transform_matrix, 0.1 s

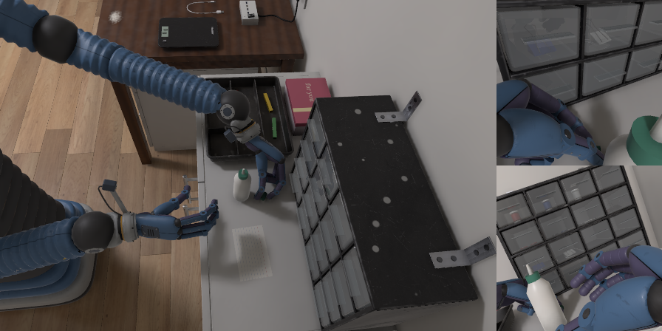R 782 -181 70, 72 64 -28, 70 -67 26, 75, tips 14 -3 142, 23 87 142, 6 87 142, -11 87 137. L 947 -154 12, -12 -69 -72, -98 17 0, 6, tips 17 -25 145, 16 -57 140, 7 -36 76, -9 -31 66. Camera 816 -547 799, 11 52 -85, 99 -11 6
right matrix: 0.021 0.698 0.716 0.782 0.382 -0.668 0.639 -0.181 0.924 0.260 -0.281 0.070; gripper: 0.075; thumb: 0.014 -0.003 0.142; index: 0.023 0.087 0.142; middle: 0.006 0.087 0.142; ring: -0.011 0.087 0.137
left matrix: -0.122 -0.985 -0.123 0.947 -0.707 0.173 -0.686 -0.154 0.697 0.003 -0.717 0.012; gripper: 0.006; thumb: 0.017 -0.025 0.145; index: 0.016 -0.057 0.140; middle: 0.007 -0.036 0.076; ring: -0.009 -0.031 0.066

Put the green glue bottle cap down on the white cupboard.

right matrix: 0.022 0.698 0.716 0.782 0.383 -0.668 0.639 -0.182 0.924 0.260 -0.281 0.070; thumb: 0.015 -0.003 0.142; middle: 0.006 0.088 0.142; ring: -0.010 0.088 0.138
left matrix: -0.123 -0.985 -0.121 0.947 -0.707 0.173 -0.685 -0.155 0.696 0.001 -0.718 0.011; gripper: 0.013; thumb: 0.014 -0.020 0.144; index: 0.015 -0.062 0.142; middle: 0.007 -0.035 0.079; ring: -0.009 -0.031 0.071
